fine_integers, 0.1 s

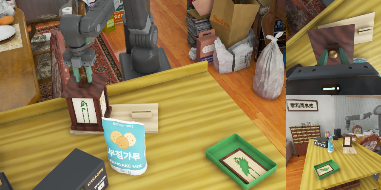R 492 -287 1091, 0 0 -100, 33 95 0, 36. Camera 1730 -189 1906, -80 8 -60, 15 99 -8
49241,-28750,109145,-5190,-30973,-70,3628

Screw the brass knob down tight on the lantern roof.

49270,-28780,109099,2874,-31283,-37,3628
